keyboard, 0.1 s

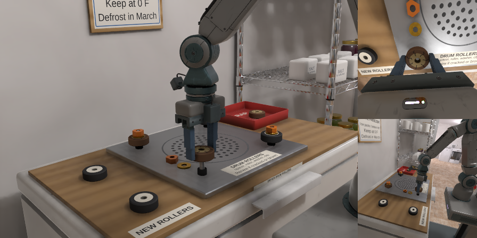R 40 297 776, -1 100 1, 75 0 66, 57. Camera 381, -1 27 96, 100 4 0

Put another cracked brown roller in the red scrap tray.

> d5 r10 w10 x10
